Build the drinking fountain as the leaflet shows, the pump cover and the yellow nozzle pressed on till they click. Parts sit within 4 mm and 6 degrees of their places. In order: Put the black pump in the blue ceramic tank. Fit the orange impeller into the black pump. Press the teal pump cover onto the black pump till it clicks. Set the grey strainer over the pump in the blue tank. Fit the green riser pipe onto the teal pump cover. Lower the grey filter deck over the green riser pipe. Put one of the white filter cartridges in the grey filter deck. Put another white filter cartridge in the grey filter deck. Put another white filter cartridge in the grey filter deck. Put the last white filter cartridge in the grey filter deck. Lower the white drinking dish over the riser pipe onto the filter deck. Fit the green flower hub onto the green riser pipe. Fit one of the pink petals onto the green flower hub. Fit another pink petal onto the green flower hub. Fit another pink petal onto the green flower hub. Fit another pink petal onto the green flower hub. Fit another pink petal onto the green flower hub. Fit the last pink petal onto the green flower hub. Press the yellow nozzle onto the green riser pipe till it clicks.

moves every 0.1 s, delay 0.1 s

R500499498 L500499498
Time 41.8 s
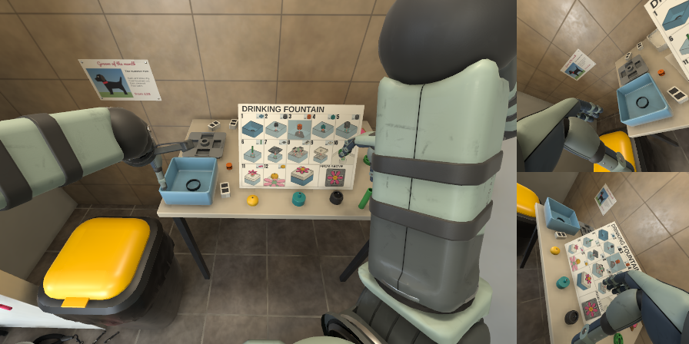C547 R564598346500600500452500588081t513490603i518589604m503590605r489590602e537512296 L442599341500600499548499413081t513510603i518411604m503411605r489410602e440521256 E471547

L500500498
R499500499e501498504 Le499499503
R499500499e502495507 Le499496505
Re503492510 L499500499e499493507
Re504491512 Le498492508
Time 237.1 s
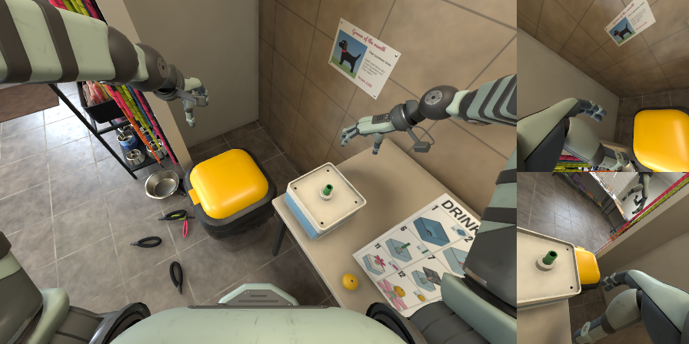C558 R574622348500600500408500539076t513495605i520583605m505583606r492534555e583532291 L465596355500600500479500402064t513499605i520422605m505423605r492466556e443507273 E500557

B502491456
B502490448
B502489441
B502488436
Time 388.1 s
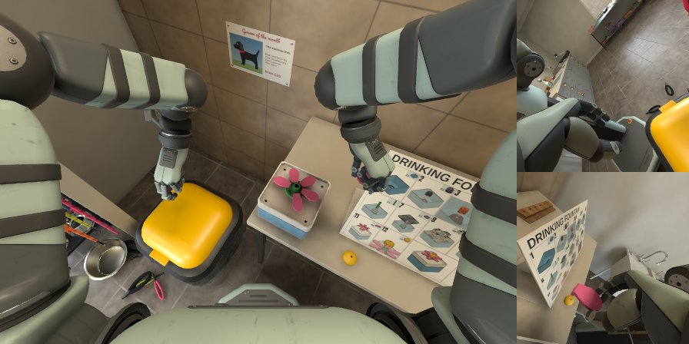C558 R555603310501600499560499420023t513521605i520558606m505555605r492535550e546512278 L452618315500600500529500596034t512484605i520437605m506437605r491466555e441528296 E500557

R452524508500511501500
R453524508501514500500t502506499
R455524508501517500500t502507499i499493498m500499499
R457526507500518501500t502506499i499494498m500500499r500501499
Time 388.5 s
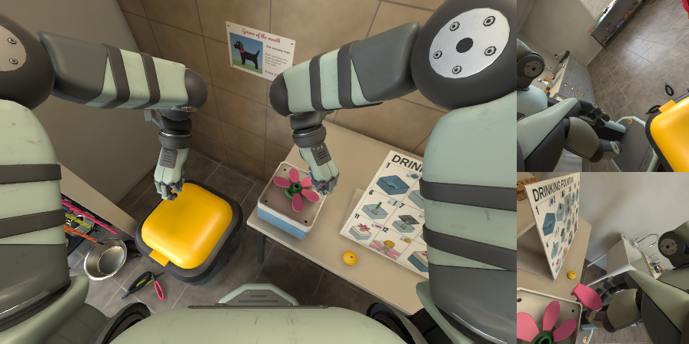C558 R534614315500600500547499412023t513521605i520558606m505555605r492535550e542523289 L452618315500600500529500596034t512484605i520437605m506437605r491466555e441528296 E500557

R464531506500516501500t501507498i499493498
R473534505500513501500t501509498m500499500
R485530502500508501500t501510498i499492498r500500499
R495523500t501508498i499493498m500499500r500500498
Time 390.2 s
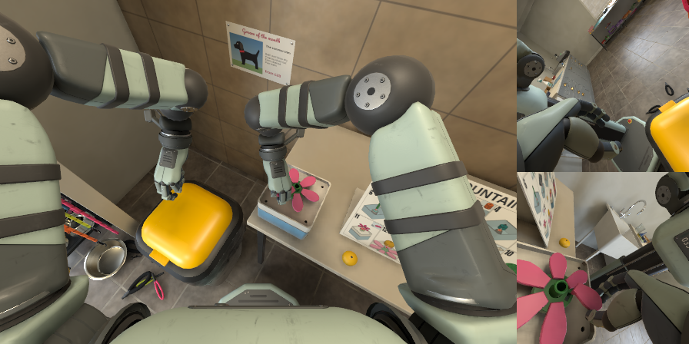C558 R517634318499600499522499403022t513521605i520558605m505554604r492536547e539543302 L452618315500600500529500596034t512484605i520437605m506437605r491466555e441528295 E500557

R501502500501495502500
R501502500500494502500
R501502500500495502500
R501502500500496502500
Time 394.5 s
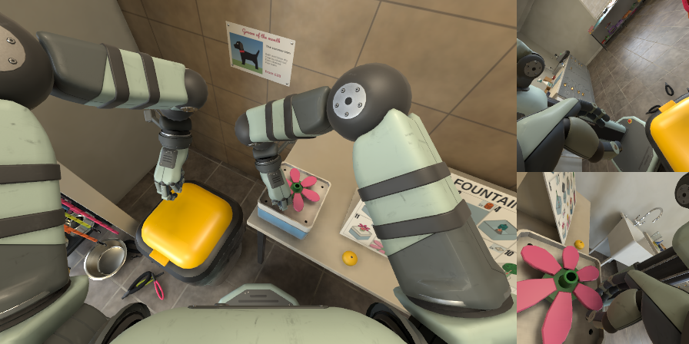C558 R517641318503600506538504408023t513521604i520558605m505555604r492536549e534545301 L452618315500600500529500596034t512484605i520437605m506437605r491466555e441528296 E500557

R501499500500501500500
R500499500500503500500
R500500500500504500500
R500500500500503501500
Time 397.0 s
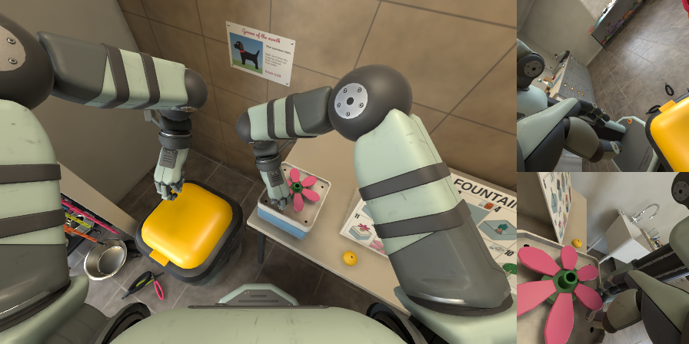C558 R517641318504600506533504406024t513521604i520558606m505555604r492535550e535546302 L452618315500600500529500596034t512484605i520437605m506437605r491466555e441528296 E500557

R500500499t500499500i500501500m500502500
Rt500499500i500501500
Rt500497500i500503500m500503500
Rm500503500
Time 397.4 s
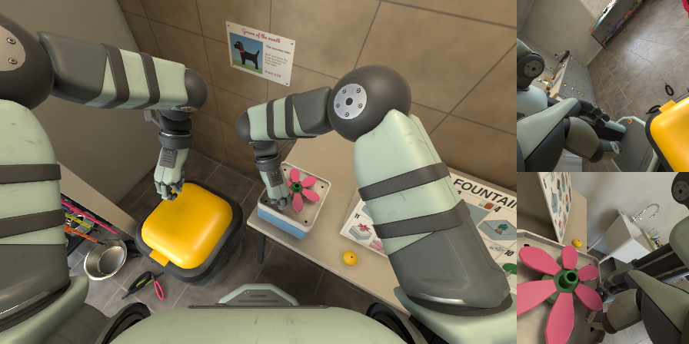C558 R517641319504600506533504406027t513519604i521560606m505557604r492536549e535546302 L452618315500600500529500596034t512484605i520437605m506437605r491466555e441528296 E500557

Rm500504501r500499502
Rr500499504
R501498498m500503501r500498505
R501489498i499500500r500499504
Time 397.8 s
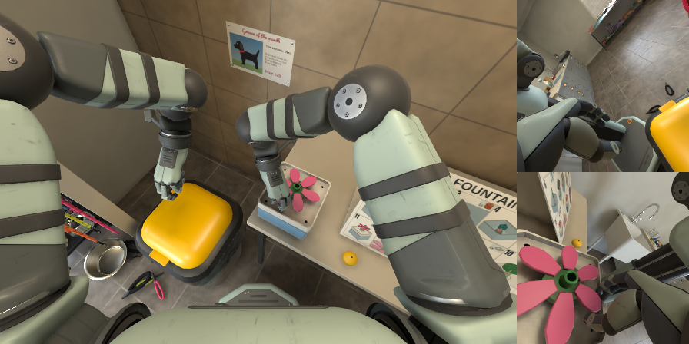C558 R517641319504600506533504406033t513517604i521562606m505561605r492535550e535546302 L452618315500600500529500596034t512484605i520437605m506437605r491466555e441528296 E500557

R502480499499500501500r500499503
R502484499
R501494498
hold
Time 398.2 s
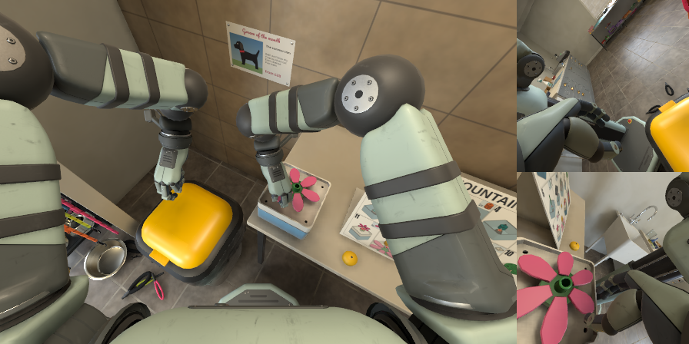C558 R517635319503600505533504406034t513516604i520562606m505562605r492534555e536542301 L452618315500600500529500596034t512484605i520437605m506437605r491466555e441528296 E500557

hold
hold
hold
R501479498499500501500t500497500i500503500m500503500
R504460497498499501500t500493500i500506500m500506500
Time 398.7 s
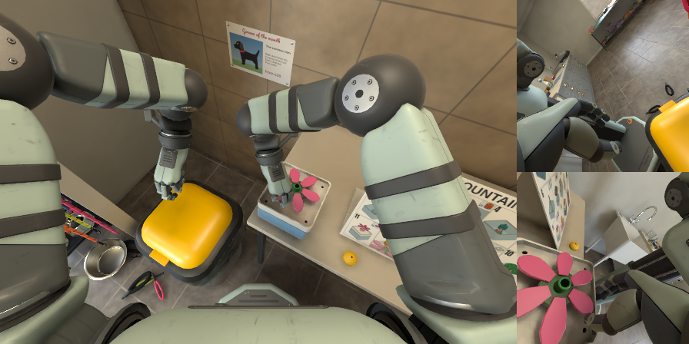C558 R517634318503600504533503406034t513516604i520562606m505563605r492534555e536542300 L452618315500600500529500596034t512484605i520437605m506437605r491466555e441528295 E500557

R515459490497497501500t500490500i500510500m500509500
R526470482497494501500t500489500i500511500m500511500
R534492477498492501500m500508500e525479491
R538513475499491501500
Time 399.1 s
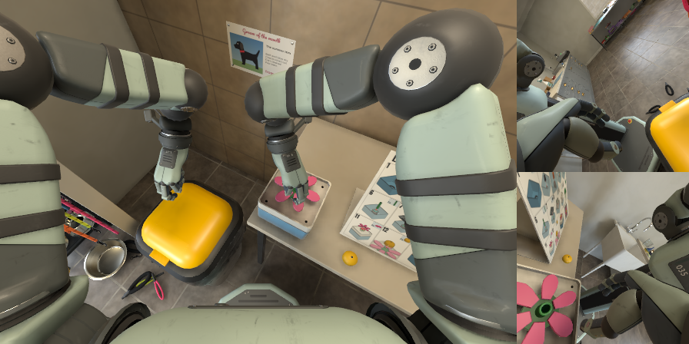C558 R525619314501600501539501408055t512506604i520573606m505573605r492534555e541530295 L452618315500600500529500596034t512484605i520437605m506437605r491466555e441528296 E500557

R539523474500491500500
R538526474500491500500
R538526474500491500500
R538526474500491500500
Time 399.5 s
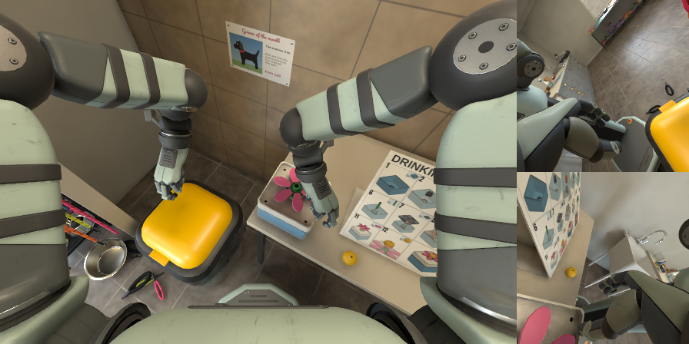C558 R541630302500600500552500414060t513503604i520576606m505576605r492534555e553528295 L451618315500600500529500596034t512484605i520437605m506437605r491466555e440528296 E500557

R537525475500491500500
R537526475500491500500
R536528475500491499500
R534530476500492499500
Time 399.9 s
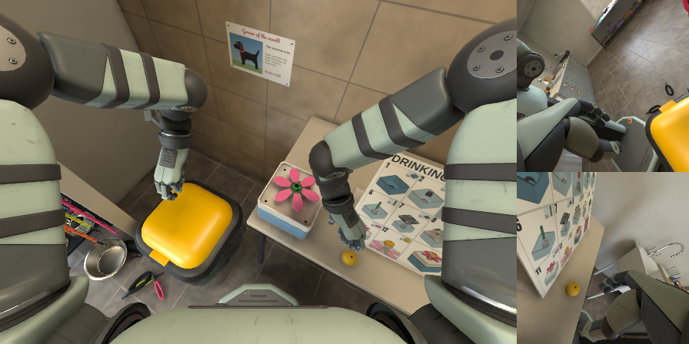C558 R558641291500600500563500422060t513503604i520576606m505576605r492534555e561531297 L452618315500600500529500596034t512484605i520437605m506437605r491466555e440528296 E500557

R527533481500493500500
R520534486501495500500
R511529492501497500500
R504522497
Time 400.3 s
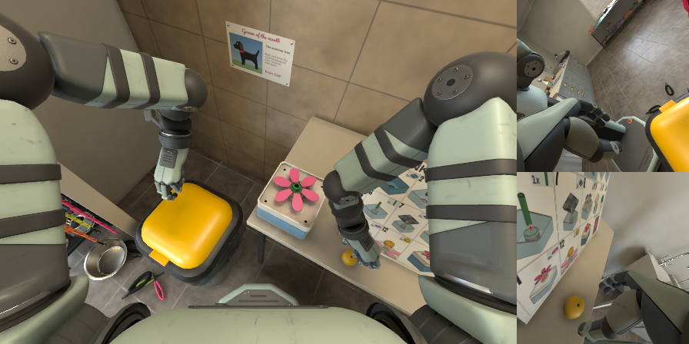C558 R568656283500600500570500429060t513503604i520576606m505576605r492534555e564543303 L451618315500600500529500596034t512484605i520437605m506437605r491466555e440528296 E500557

R500512498
R499503499
hold
hold
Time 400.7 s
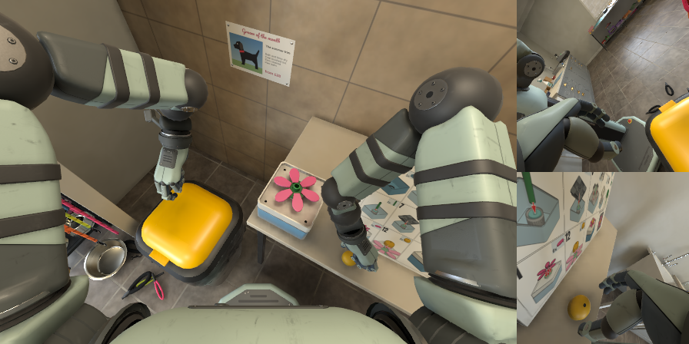C558 R569661283500600500570500429060t513503604i520576606m505576605r492534555e564549305 L452618315500600500529500596034t512484605i520437605m506437605r491466555e440528296 E500557

hold
hold
hold
R499500499
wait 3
R501507499
R502514499
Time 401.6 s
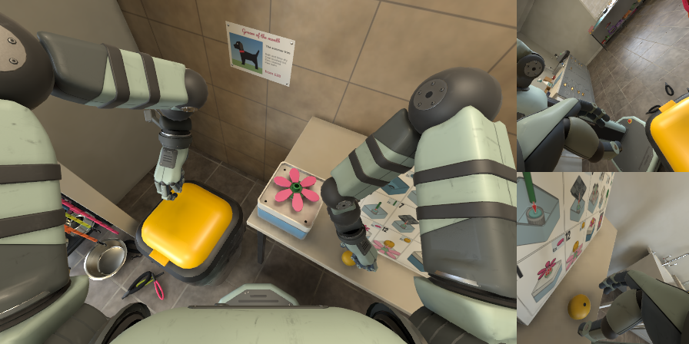C558 R569661283500600500570500429060t513503604i520576606m505576605r492534555e564549305 L451618315500600500529500596034t512484605i520437605m506437605r491466555e440528296 E500557

R502519499
R502520499
R501518499
R500514499
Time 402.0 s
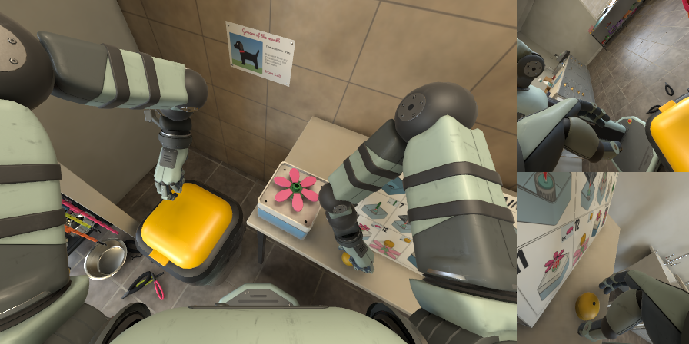C558 R570668283500600500570500429060t513503604i520576606m505576605r492534555e563556307 L451618315500600500529500596034t512484605i520437605m506437605r491466555e440528296 E500557

R500508499
R500502499
R500500499500500500500
hold
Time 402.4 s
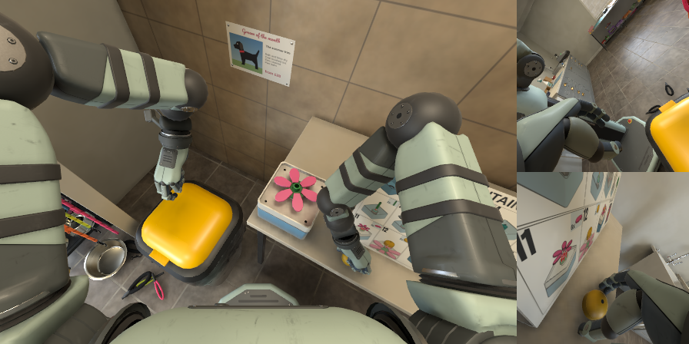C558 R570672283500600500570500429060t513503604i520576606m505576605r492534555e562560308 L452618315500600500529500596034t512484605i520437605m506437605r491466555e441528296 E500557

Rt500503500m500498500
Rt500506500i500496500m500495500
Rt500510500i500493500m500491500
Rt500511500i500490500m500489500
Rt500512500i500489500m500488500
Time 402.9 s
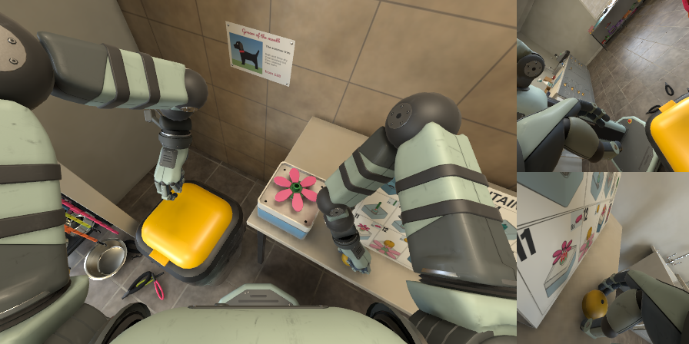C558 R570672283500600500570500429048t513510604i520571606m505570605r492534555e562560308 L451618315500600500529500596034t512484605i520437605m506437605r491466555e440528296 E500557

Rt500510500i500489500m500489500
Rt500499500i500494500m500499500
Rt501510498i500498499m500495498r500500499
Rt502523494i499493498m500490496r500500498
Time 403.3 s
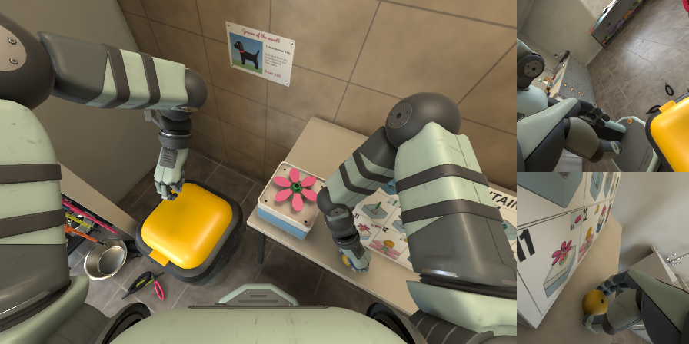C558 R570672283500600500570500429038t512513605i520564606m505564606r492534555e562560308 L451618315500600500529500596034t512484605i520437605m506437605r491466555e440528296 E500557

Rt503532490i499489497m500486495
R500498499t502529490i499488497r500500498
R500488499t502530490i498484497m499483495r500500498
R500475499r500500498
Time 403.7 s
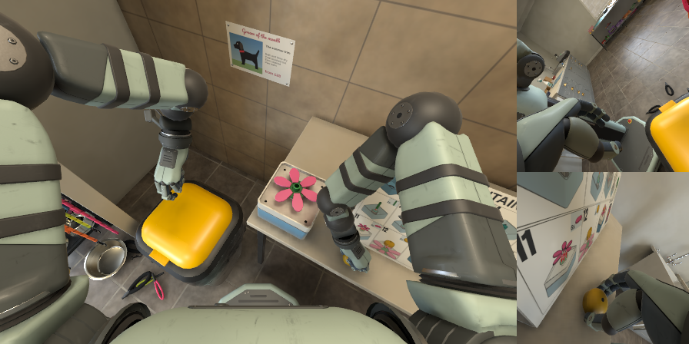C558 R570671283500600500570500429034t513518604i520565605m506563605r492534553e562560308 L451618315500600500529500596034t512484605i520437605m506437605r491466555e440528296 E500557

R499463500r500500498
R497455502r500500498
R491452508500502500500
R484453515500503500500r500500498
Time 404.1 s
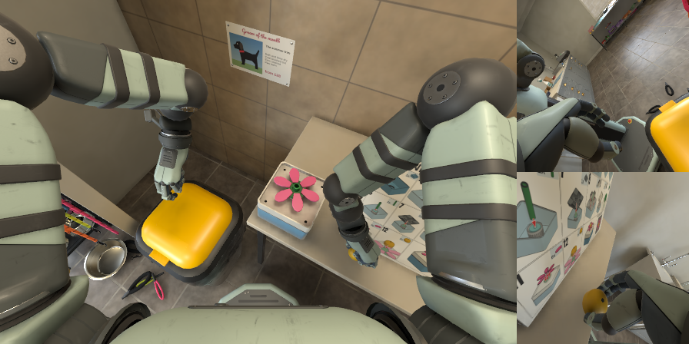C558 R569655284500600500570500429034t513517604i519564605m504563605r492534550e564545304 L451618315500600500529500596034t512484605i520437605m506437605r491466555e440528296 E500557

R477459523499504500500
R472467529499505499500
R468474532500506500500r500501499
R466477533500507500500
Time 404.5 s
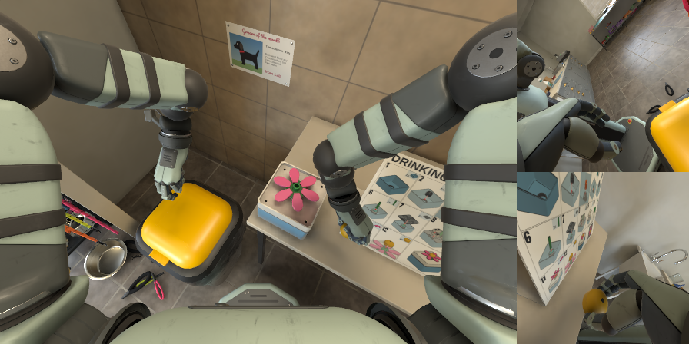C558 R558638296500600500565500424034t513517604i519564605m504563605r492534549e560530296 L451618315500600500529500596034t512484605i520437605m506437605r491466555e440528296 E500557

R466478534500507500500
R466479534500506500500
R466479533500506500500t501530489r500501499
R466482533500506500500
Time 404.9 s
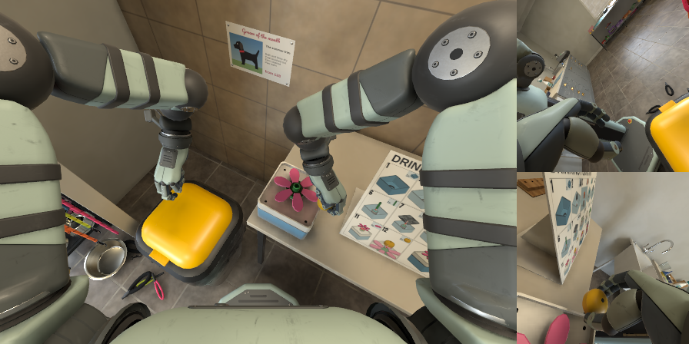C558 R543628311500600500557500418034t513517604i519564605m504563605r492535548e549528295 L452618315500600500529500596034t512484605i520437605m506437605r491466555e440528296 E500557

R468492532500506500500
R472504528500505501500
R484514517500503501500
R495518505501501500500
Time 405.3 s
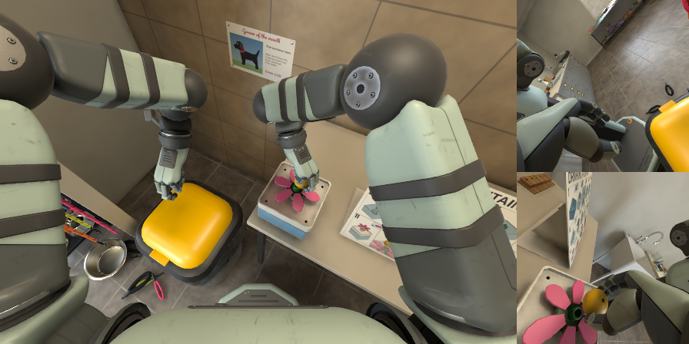C558 R530627325500600499550499413034t512517604i519564605m504563605r492536547e534535296 L452618315500600500529500596034t512484605i520437605m506437605r491466555e441528296 E500557

R501512500
hold
hold
hold
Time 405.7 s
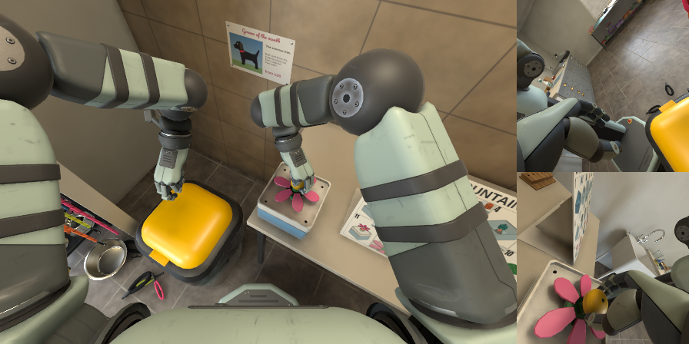C558 R530631326500600500550500413034t512517604i519564605m504563605r492536547e533540299 L452618315500600500529500596034t512484605i520437605m506437605r491466555e440528295 E500557

R499505499
R499510499
R499509499
R500506498
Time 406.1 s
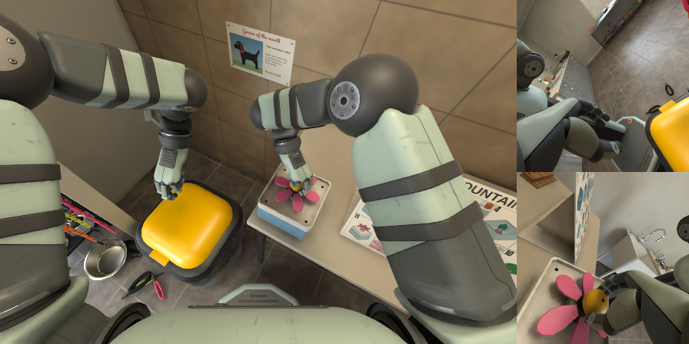C558 R529634326500600500550500413034t512517604i519564605m504563605r492536547e533541299 L452618315500600500529500596034t512484605i520437605m506437605r491466555e441528295 E500557

R501505498
R501505498
R501506499
R501507499
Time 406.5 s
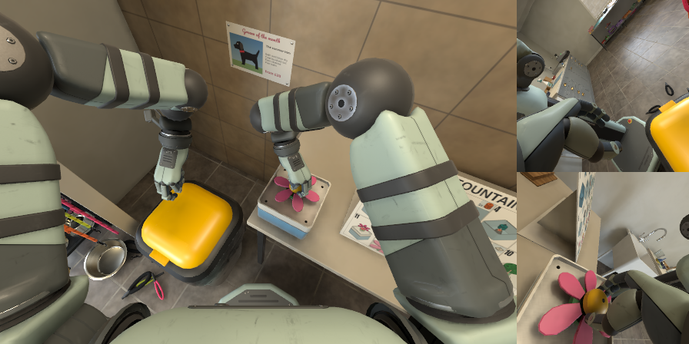C558 R529636326500600500550500413034t512517604i519564605m504563605r492536547e533543300 L452618315500600500529500596034t512484605i520437605m506437605r491466555e441528296 E500557

R501506499
R500505499500500500500
hold
hold
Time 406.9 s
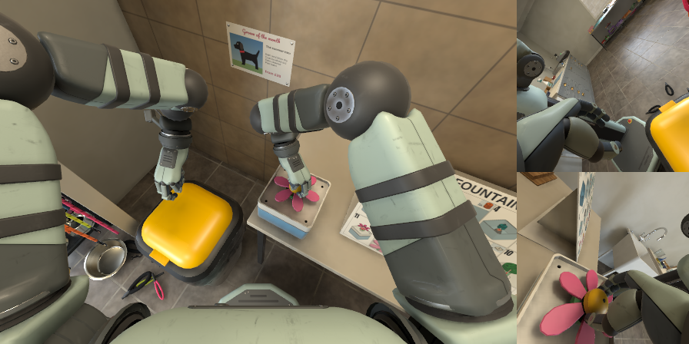C558 R529637326501600500549500413034t512517604i520564605m504563605r492536547e533544301 L452618315500600500529500596034t512484605i520437605m506437605r491466555e441528296 E500557

R501501499
R501499499
hold
hold
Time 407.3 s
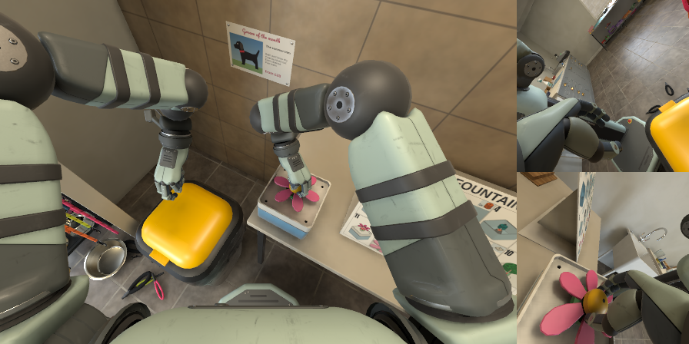C558 R529637326501600500550500413034t512517604i520564605m504563606r492536547e533544300 L452618315500600500529500596034t512484605i520437605m506437605r491466555e441528296 E500557

hold
Rt501515497i499492499m501491498
Rt500501500i500499500m500499500
Rt500499500i500501500m500501500
hold
Rt500500499i500501500m500501500
Ri500501500
Rt500496500i500505500m500505500
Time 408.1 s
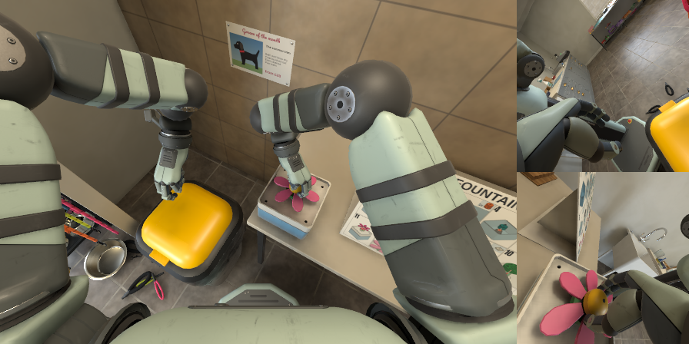C558 R529637326500600500550500413039t512515604i520566606m504565606r492536547e533544300 L452618315500600500529500596034t512484605i520437605m506437605r491466555e441528296 E500557

Rt500491500i500508499m500508499r500499504
Rt500492501i500506500
Rt501496501i500502500m501502500r500500505
Ri500498500m501499500r500499505
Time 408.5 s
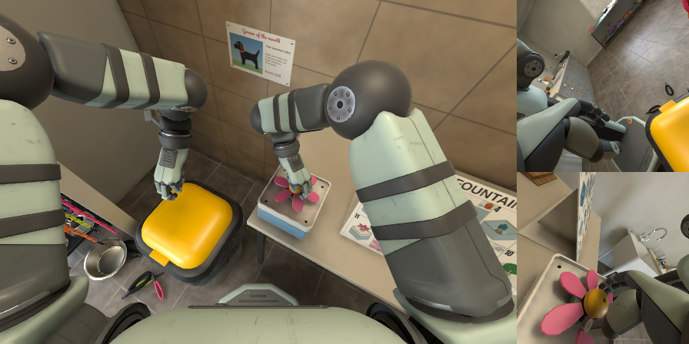C558 R529637326500600500550500413053t512507604i520573605m505573605r492535551e533544300 L452618315500600500529500596034t512484605i520437605m506437605r491466555e441528295 E500557

hold
R500496498
R500489499
R501486499r500500501
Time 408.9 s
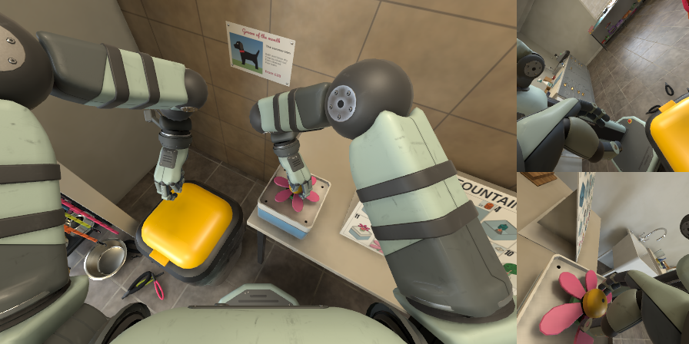C558 R529635326500600500550500413051t513508605i520571605m505571605r492534555e533543300 L452618315500600500529500596034t512484605i520437605m506437605r491466555e441528295 E500557

R503487497
R503491497
hold
hold
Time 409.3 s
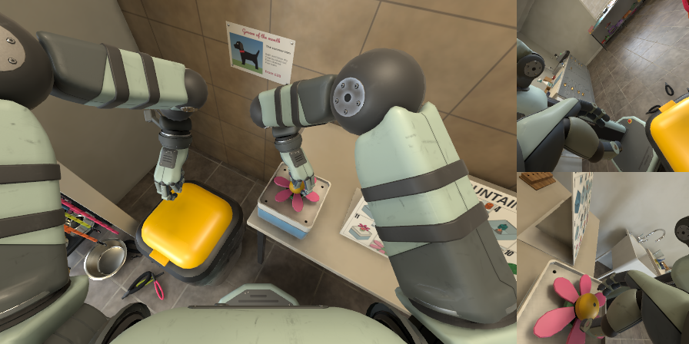C558 R530631326500600500550500413051t513508605i520571605m505571605r492534556e533540299 L452618315500600500529500596034t512484605i520437605m506437605r491466555e441528296 E500557

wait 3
R501499498
hold
hold
R501500498
hold
Ri500498500m500498500
Rt500504500i500494500m500495500
Rt500508500i500491500m500492500
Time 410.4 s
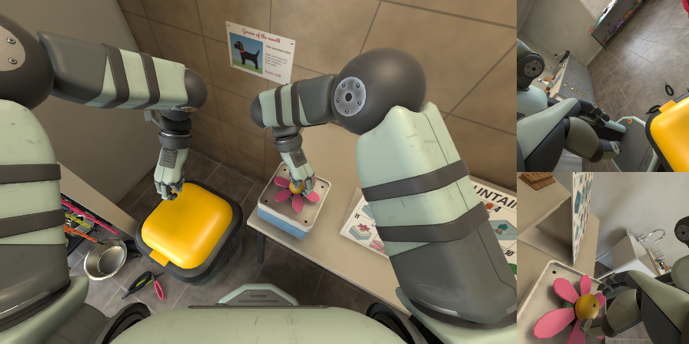C558 R530631325500600500550500413051t513508605i520571605m505571605r492534556e533539299 L452618315500600500529500596034t512484605i520437605m506437605r491466555e441528295 E500557

Rt500511500i500489500m500489500
Rt500511500i500489500m500489500
Rt500511500i500495500m500495500
Rt500504500i500496500m500495500
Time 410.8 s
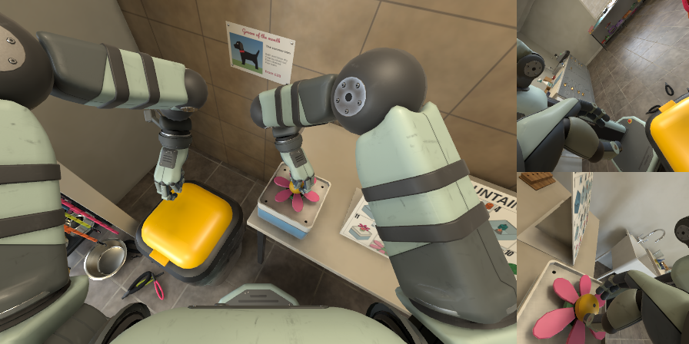C558 R530631325500600500550500413030t513517605i520559605m505560605r492534556e533539299 L452618315500600500529500596034t512484605i520437605m506437605r491466555e441528295 E500557

Rt500505500i500497500m500496500
Rt500506498m500496499
Rt502521493i499490497m499490496r500500498
Rt500501500i500499500m500499500r499500500
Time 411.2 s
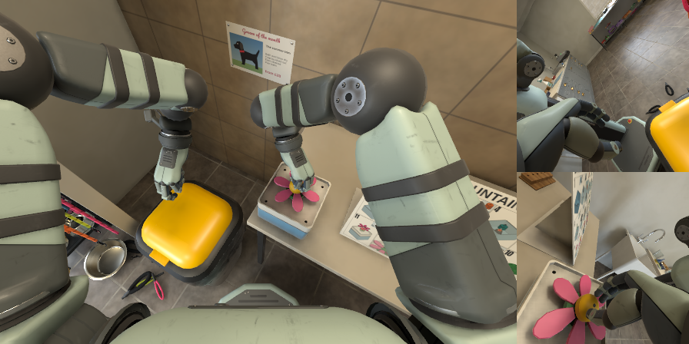C558 R530631325500600500550500413018t513524605i520555605m505554605r492534556e533539299 L452618315500600500529500596034t512484605i520437605m506437605r491466555e441528295 E500557

R501502499t499496501
R501505499500501501500r500500501
R501506499
R501508499t499494501m500502501
